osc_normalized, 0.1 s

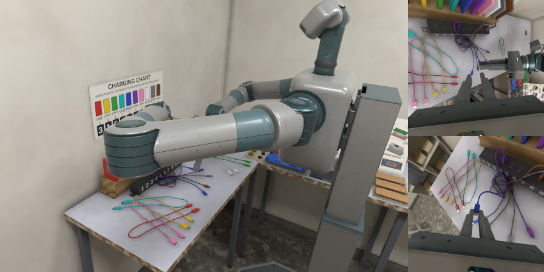R 471 57 107, 0 54 -84, 50 -73 -47, 15. L 470 175 219, 0 -56 -83, 0 -83 56, 26. Base. Camera -51 961 733, 44 -80 -41, -86 -50 6

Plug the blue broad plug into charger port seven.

[0.045, -0.029, 0.038, 0.086, -0.124, 0.144, 1.00, 0.004, -0.122, -0.048, 0.000, 0.000, 0.000, 0.59, 0.000, 0.000, 0.000]
